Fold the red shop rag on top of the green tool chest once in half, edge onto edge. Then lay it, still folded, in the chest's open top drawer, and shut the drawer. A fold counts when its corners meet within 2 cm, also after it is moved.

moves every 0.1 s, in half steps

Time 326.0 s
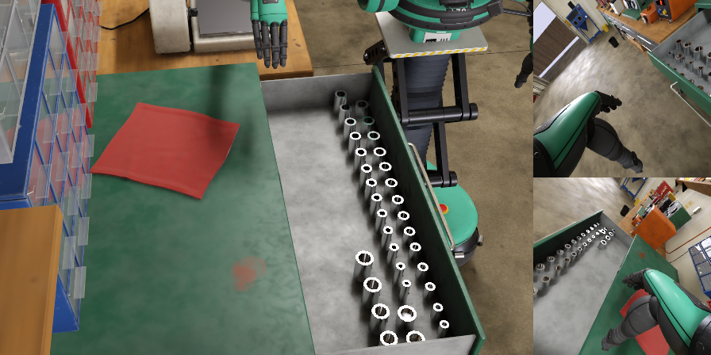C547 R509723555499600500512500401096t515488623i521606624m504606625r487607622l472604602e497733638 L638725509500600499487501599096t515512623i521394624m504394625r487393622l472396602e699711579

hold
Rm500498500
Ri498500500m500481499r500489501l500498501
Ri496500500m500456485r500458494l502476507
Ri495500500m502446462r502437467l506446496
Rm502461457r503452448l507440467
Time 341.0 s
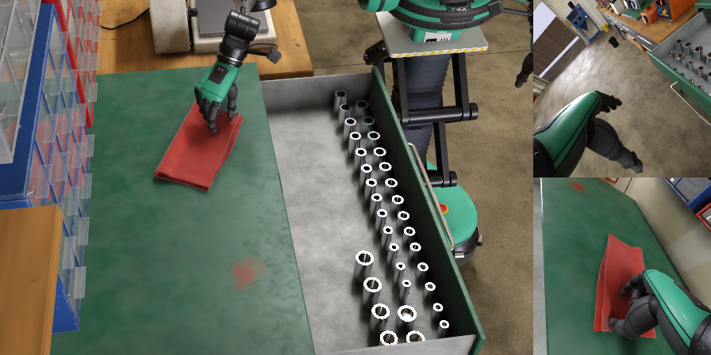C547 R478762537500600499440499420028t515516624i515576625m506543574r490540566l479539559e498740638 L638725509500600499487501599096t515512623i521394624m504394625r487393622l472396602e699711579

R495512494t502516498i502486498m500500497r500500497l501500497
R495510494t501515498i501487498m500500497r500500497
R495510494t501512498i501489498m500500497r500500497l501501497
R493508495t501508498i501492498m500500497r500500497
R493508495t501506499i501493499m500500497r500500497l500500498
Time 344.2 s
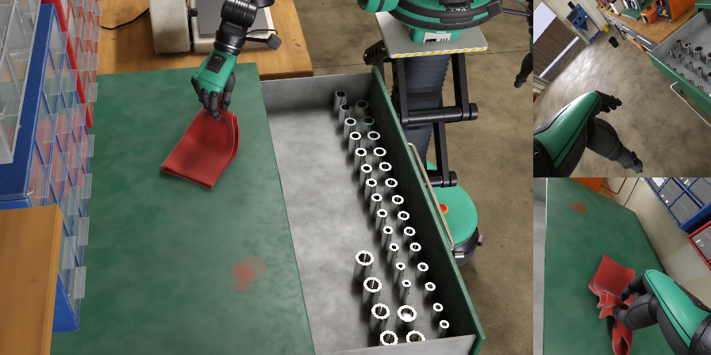C547 R479748528500600500444500417000t516536623i516557624m506545562r490543556l478542551e497731627 L638725509500600499487501599096t515512623i521394624m504394625r487393622l472396602e699711579

R561454434500482500500
R566450430500480500500
R570450428500480500500
R570450428497480500500
R569452430497480500500e527450438
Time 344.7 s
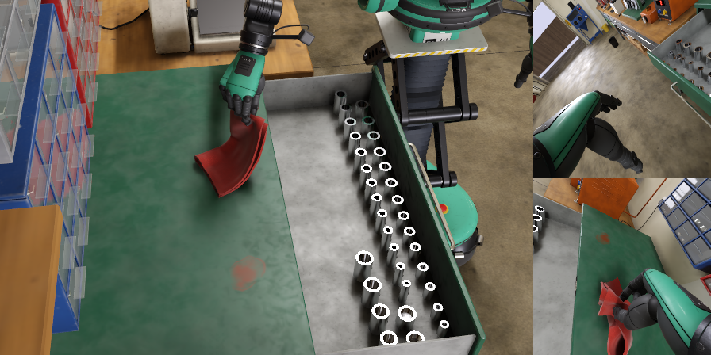C547 R496735509500600500460500409000t516536624i516557624m506545562r490543556l478542551e501715612 L638725509500600499487501599096t515512623i521394624m504394625r487393622l472396602e699711579

R569452430500480500500
R570454428500480500500
R572458427497480500500
R576474429497482500500
R579492429496484501500
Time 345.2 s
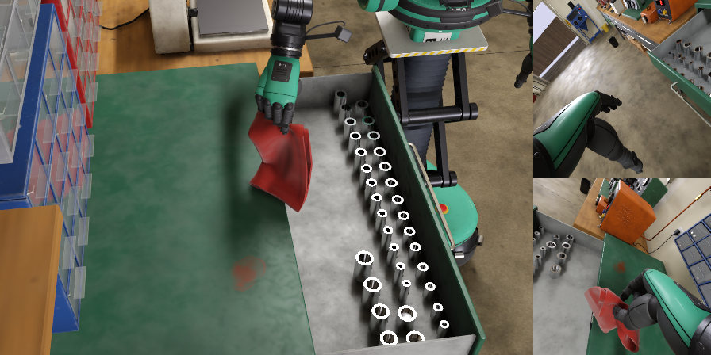C547 R514725491500600500476500403000t517536624i516557624m506545562r490543556l478542551e512703594 L638725509500600499487501599096t515512623i521394624m504394625r487393622l472396602e699711579

R580516433494486503500
R574538441494490503500
R551564464497494500500e517504480
R525582488501496499500e499506501
R503588519503498497500
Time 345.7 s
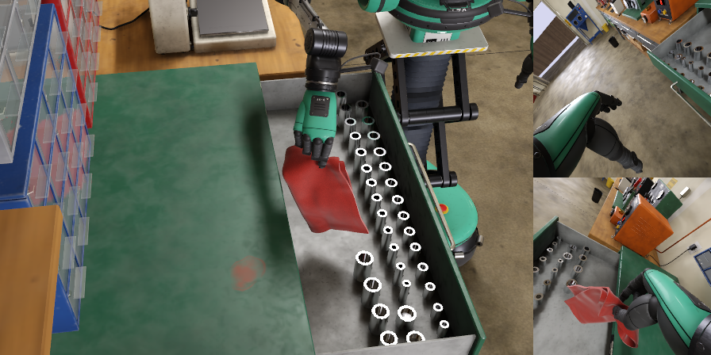C547 R530737478499600499485498401000t517536624i516557624m506545562r490543556l478542551e519702586 L638725509500600499487501599096t515512623i521394624m504394625r487393622l472396602e699711579

R494584541503500497500
R488570562
R491556573
R493546579
R496544582
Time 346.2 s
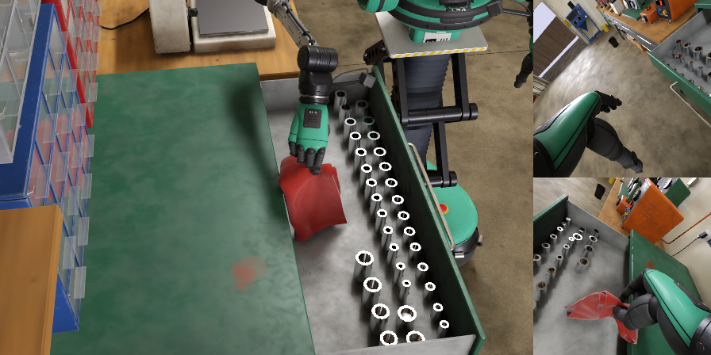C547 R528755494500600499485499401000t517536624i516557624m506545562r490543556l478542551e507710600 L638725509500600499487501599096t515512623i521394624m504394625r487393622l472396602e699711579

R496544582503500500500
R497548581508500500500
R499552579514500501500
R500556578518500502500
R502556579522500504500
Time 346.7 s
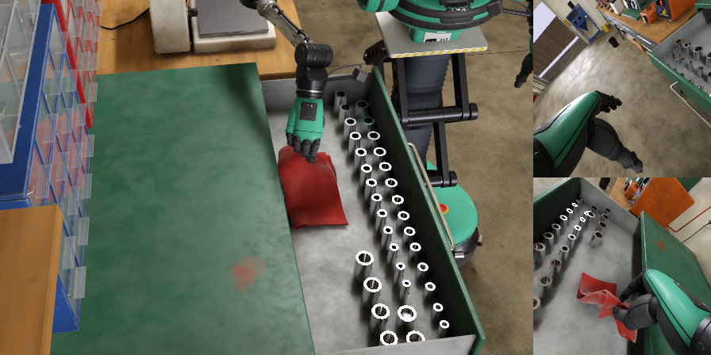C547 R528767514499600506484506401000t517536624i516557624m506545562r490543556l478542551e499721614 L638725509500600499487501599096t515512623i521394624m504394625r487393622l472396602e699711579

R503554581524500503500
R507550580524500503500
R507546580524500503500
R510540580524498503500
R510538580524498503500
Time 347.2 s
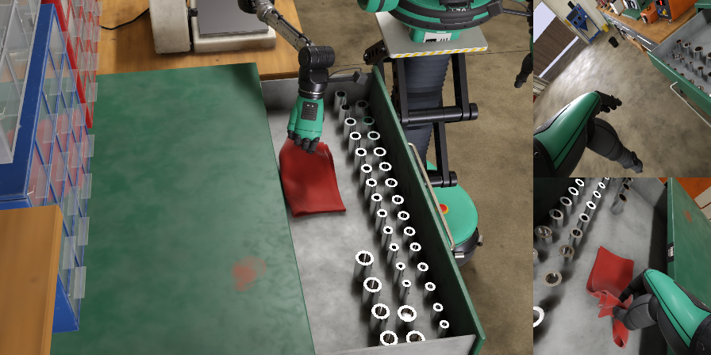C547 R529780536497596526484525405000t517536624i516557624m506545562r490543556l478542551e497730623 L638725509500600499487501599096t515512623i521394624m504394625r487393622l472396602e699711579

R511536574523500501500e497516527
R508532568521500502500
R507524556515500502500
R505516538511500501500e502520514
R503510519
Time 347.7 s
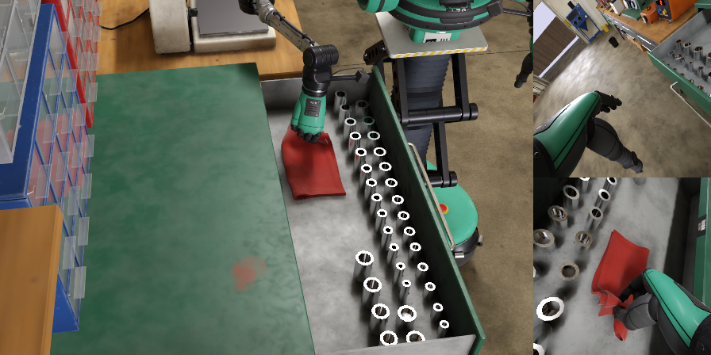C547 R531787552495591541483539410000t517536624i516557624m506545562r490543556l478542551e497735630 L638725509500600499487501599096t515512623i521394624m504394625r487393622l472396602e699711579

R501502504503500500500t500512496
hold
hold
R500512494497500500500
R499526487492500500500
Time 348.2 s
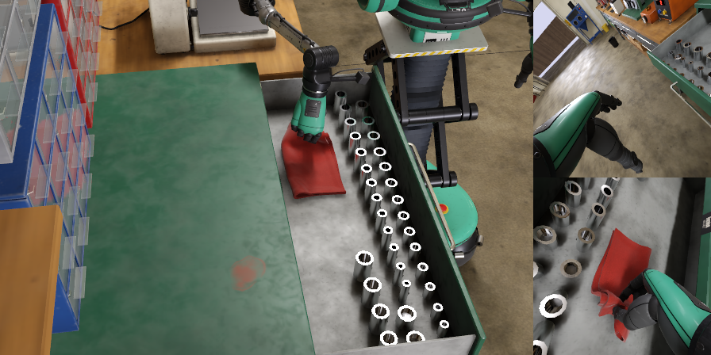C547 R531789552495591541484540410000t517536624i516557624m506545562r490543556l478542551e497735630 L638725509500600499487501599096t515512623i521394624m504394625r487393622l472396602e699711579

R495526477483500499500
R494518470472500496500
R496512471463500495500
R497512479459500494500
R495512486459500494500
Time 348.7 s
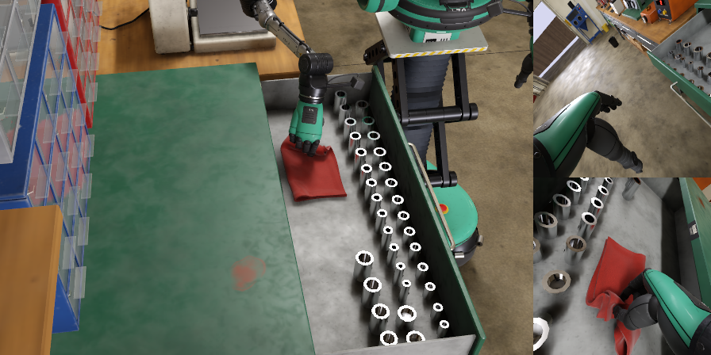C547 R530794545498598517484517403000t517537623i516557625m506545562r490543556l478542551e499742638 L638725509500600499487501599096t515512623i521394624m504394625r487393622l472396602e699711579

R498512491463500495500i502489496e515536564
R499508499476500497500t499503499i501496498m500500502r500499502l500499501
R500506503t499489501i500509500m500499507r500498506l500499503
R500506506t499480501i499517500m500500507l501497506
R500506506t499478502i499518501m500499508r500499507l501498507
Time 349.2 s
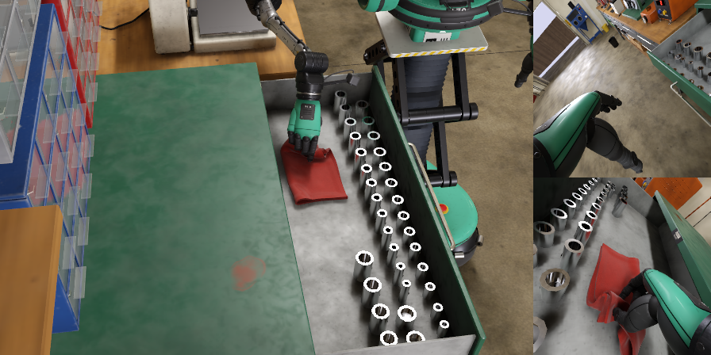C547 R530795544500600500485500401011t516530623i516567625m507544568r490541561l478540554e501747647 L638725509500600499487501599096t515512623i521394624m504394625r487393622l472396602e699711579

R500502508t499482501i499511501
R501500507t500488500i500505500m500499504r500500502
R501500507r500500501
R501500507e507514507
R501498507t500502500i500499500e509522510
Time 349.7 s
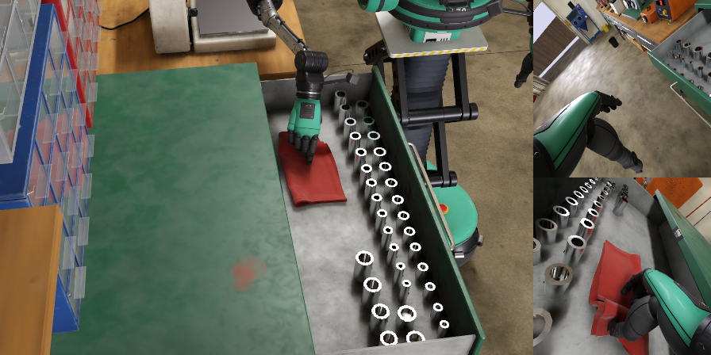C547 R530795546500600500485500401036t515510624i515579625m507543574r490540566l479539559e502749649 L638725509500600499487501599096t515512623i521394624m504394625r487393622l472396602e699711579

R501498507t500510500i500494500m500500499r500500499e509520510
R501500507t501515499i501488499m500500497r500500497l501501498e507512507
R501500507t501517498i502486498
R501500507i501491498m500500497r500500497l501500497
R501496507t500505500m500500497r500500497l500500498
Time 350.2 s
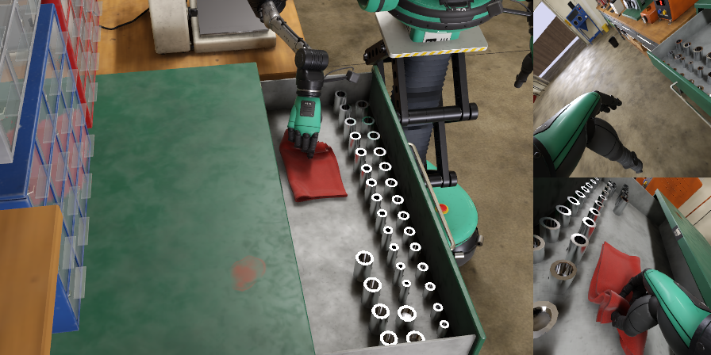C547 R531795547500600500485500401011t516528623i517565624m507543571r490541563l479539557e504752651 L638725509500600499487501599096t515512623i521394624m504394625r487393622l472396602e699711579

R501480504t499500501i499500501m500500497l500500498
R501460501t499498501i499502501m500500497r500500497l500500498
R500434500m500501498r500501498l500501498
R499418499m500501500r500501500l500501500
R496408493500496500500t500492501i500508501m500500504r500500504l500499503
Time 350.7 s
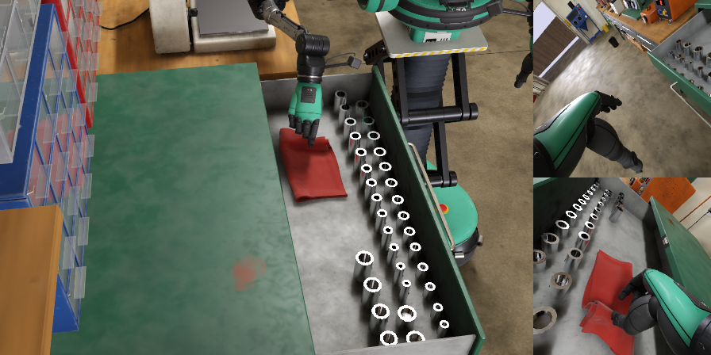C547 R531783548500600500485500401013t515527624i516566624m507544567r490541560l479540554e503752650 L638725509500600499487501599096t515512623i521394624m504394625r487393622l472396602e699711579

R491408487500494500500t500489501i500511501l500499503e485480465
R487412485500492500500e485476465
R487422485501492501500m500500504r500500502l500500502
R489440488500494500500r500500502
R493460493500496500500r500500502
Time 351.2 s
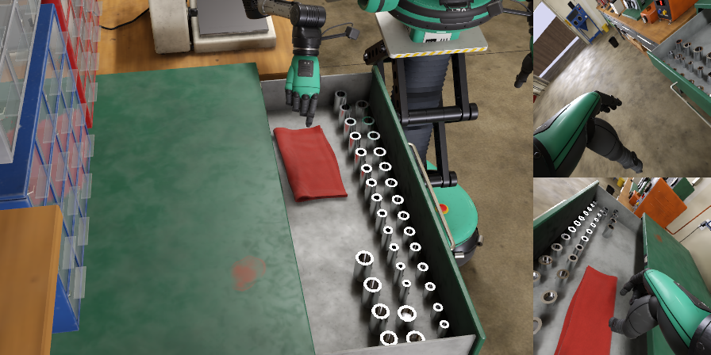C547 R528762544500600500490500400029t515517625i516577625m507543574r490541564l478539558e500747641 L638725509500600499487501599096t515512623i521394624m504394625r487393622l472396602e699711579

R496480496l501500501
Rr500500501
R500500500
hold
R501502504503500500500
R506510519511498501500
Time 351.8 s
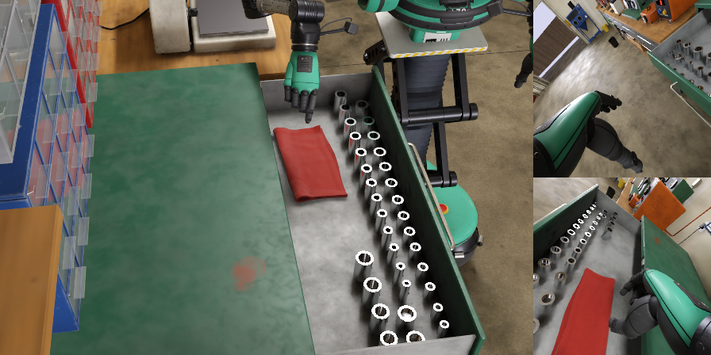C547 R527760544500600500491500400029t515516625i516577625m507544574r490541566l479539559e500746640 L638725509500600499487501599096t515512623i521394624m504394625r487393622l472396602e699711579

R512522537523494501500
R520536555534490502500
R525546569542488502500
R527550575547488504500
R527550575547488504500e494482497
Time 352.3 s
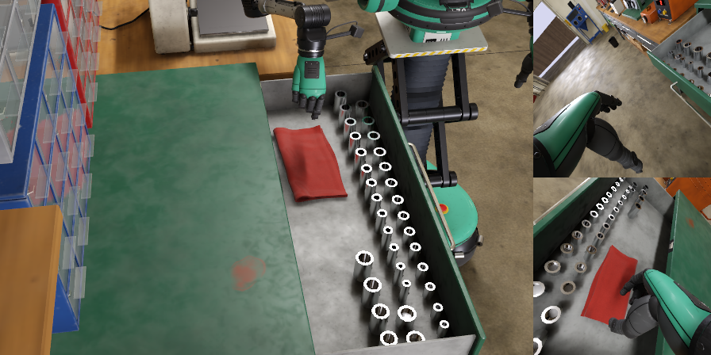C547 R532770560497595530499530405029t515516625i516577625m507544574r490541566l479539559e499745640 L638725509500600499487501599096t515512623i521394624m504394625r487393622l472396602e699711579

R525552566540490502500e497486500
R520556555533492500500e498490504
R514560539520496501500
R506560524
R502550511
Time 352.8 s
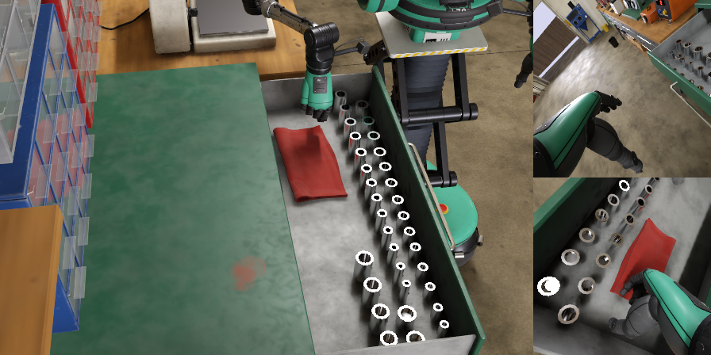C547 R537784573493586551503551414029t515516625i516577625m507544574r490541566l479539559e499743643 L638725509500600499487501599096t515512623i521394624m504394625r487393622l472396602e699711579

R503538506
R501532501
R500528500
R500516500
R500502500
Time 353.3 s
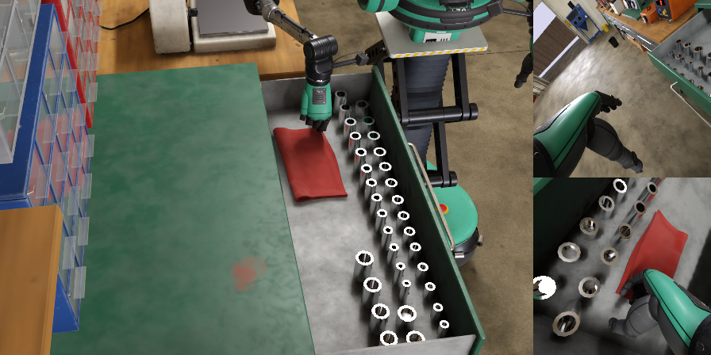C547 R537792574493586551504551414029t515516625i516577625m507544574r490541566l479539559e500744645 L638725509500600499487501599096t515512623i521394624m504394625r487393622l472396602e699711579

R500480500
R501458499i499501500
R502440496
R501434489497500500500
R499434469483504499500
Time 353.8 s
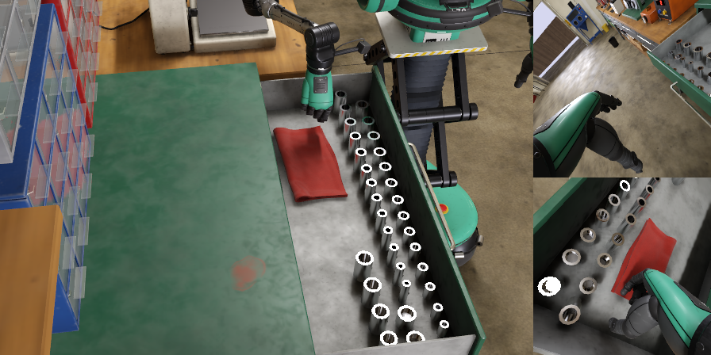C547 R537781573494586550504550414029t515516625i515578625m507544574r490541566l479539559e499744642 L638725509500600499487501599096t515512623i521394624m504394625r487393622l472396602e699711579

R498436450468508497500e499496493
R500440435458512498500
R501444426455512498500
R499448425455512498500
R499454433458510498500
